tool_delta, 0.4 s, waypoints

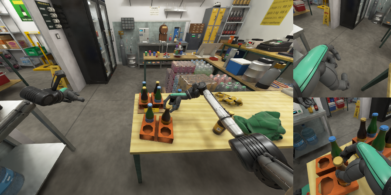R 133 422 431, -50 71 -50, -72 -1 69, 27, tips 14 25 124, 24 67 126, 5 69 125, -10 43 56, -22 42 51. L -370 344 444, 41 76 50, 77 0 -64, 25, tips 17 -19 106, 17 -75 107, 6 -44 74, -10 -40 66, -21 -39 59. Base. Camera 592, 0 61 79, 100 0 0

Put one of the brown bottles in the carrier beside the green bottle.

R504498477499499501525t501487500i500515499m501515500r500499504l500499503 L500500500500500500501t499501500i500499500m500500500r500500500l501500499 B500500500
